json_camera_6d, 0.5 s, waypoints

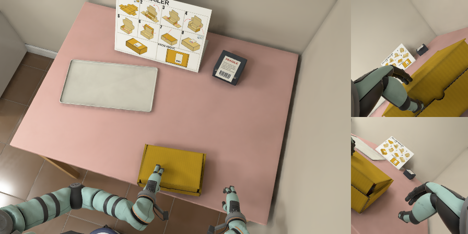R 178 289 1133, -11 9 99, 21 -97 12, 26, tips 13 20 105, 18 59 105, 4 58 105. L -59 230 1194, 16 3 99, -16 99 -1, 51, tips 13 -7 105, 18 -68 106, 3 -71 106. Base. Camera 2080, 0 -38 -93
{"right": {"position": [0.178, 0.289, 1.133], "rotation": [-0.971, -0.221, -0.089, 0.210, -0.971, 0.116], "gripper": 0.026, "thumb": [0.013, 0.020, 0.105], "index": [0.018, 0.059, 0.105], "middle": [0.004, 0.058, 0.105]}, "left": {"position": [-0.059, 0.230, 1.194], "rotation": [0.975, 0.154, -0.160, -0.157, 0.988, -0.006], "gripper": 0.051, "thumb": [0.013, -0.007, 0.105], "index": [0.018, -0.068, 0.106], "middle": [0.003, -0.071, 0.106]}, "base": [0.000, 0.000, 0.000]}

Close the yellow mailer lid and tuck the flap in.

{"right": {"position": [0.178, 0.289, 1.133], "rotation": [-0.971, -0.221, -0.089, 0.210, -0.971, 0.116], "gripper": 0.026, "thumb": [0.013, 0.020, 0.105], "index": [0.018, 0.059, 0.106], "middle": [0.004, 0.059, 0.106]}, "left": {"position": [-0.060, 0.234, 1.189], "rotation": [0.979, 0.147, -0.139, -0.160, 0.983, -0.089], "gripper": 0.064, "thumb": [0.013, -0.001, 0.105], "index": [0.018, -0.077, 0.106], "middle": [0.003, -0.078, 0.106]}, "base": [0.000, 0.000, 0.000]}
